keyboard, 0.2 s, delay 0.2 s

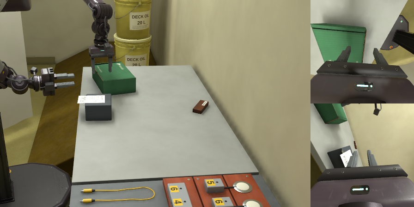R -337 619 1523, 93 1 36, 8 -98 -19, 30. L -239 662 1764, 0 100 0, -93 0 -36, 70. Base. Camera 776, 1 43 90, 100 -3 0

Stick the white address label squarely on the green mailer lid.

R> a3 f28 s11 k3 l1
